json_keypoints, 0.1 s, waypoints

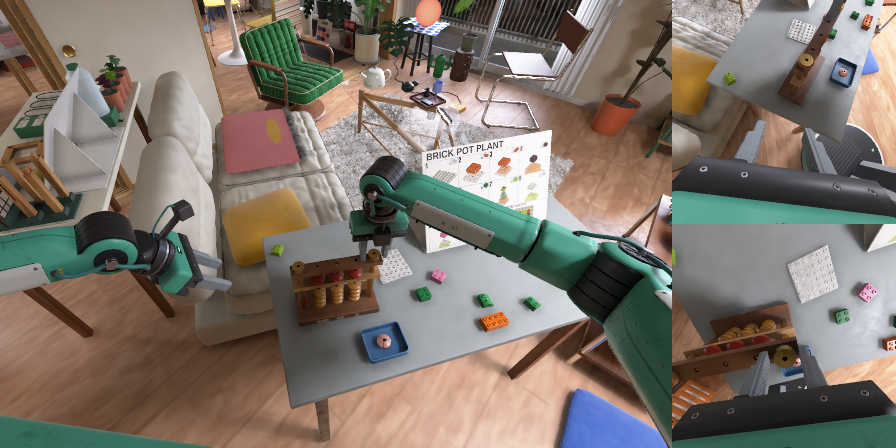R 596 -18 962, -1 0 -100, 27 -96 -1, 39. L 469 283 1011, 35 -45 -82, -79 -62 0, 49. Base. Head 7 47. Camera 134 12 1551, 67 8 -73, 12 -99 0
{"right": {"points": [596.7, -18.5, 1082.1, 588.2, 10.5, 962.3, 604.0, -46.4, 962.0]}, "left": {"points": [426.6, 337.0, 1109.8, 441.6, 261.7, 1011.3, 496.1, 304.4, 1011.3]}, "base": [0.0, 0.0, 0.000], "head": [0.122, 0.822]}

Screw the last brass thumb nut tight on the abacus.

{"right": {"points": [596.6, -18.9, 1082.2, 572.1, -0.4, 962.5, 619.5, -35.6, 961.9]}, "left": {"points": [426.8, 336.9, 1109.8, 441.6, 261.8, 1011.1, 496.3, 304.3, 1011.3]}, "base": [0.0, 0.0, -0.001], "head": [0.119, 0.823]}
